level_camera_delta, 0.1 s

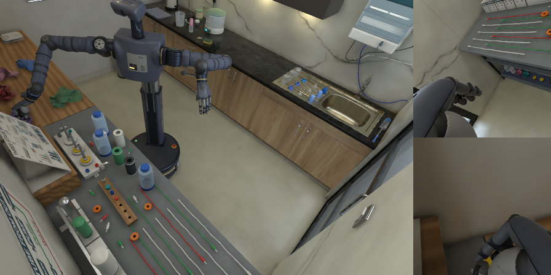R -1002 1072 1002, 6 87 -49, -99 0 -11, 0, tips 15 37 124, 16 52 126, 7 44 74, -10 40 66, -22 39 60. L 50 868 1035, 0 100 0, -25 0 97, 96, tips 15 12 123, 21 -106 124, 4 -106 125, -13 -107 122, -28 -104 102. Base. Camera 2079, 8 74 67, 99 -11 0

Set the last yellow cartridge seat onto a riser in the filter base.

R496508501500498500515t500486500i499519500m500500500r500500500l500500500 L500500500 B500500500
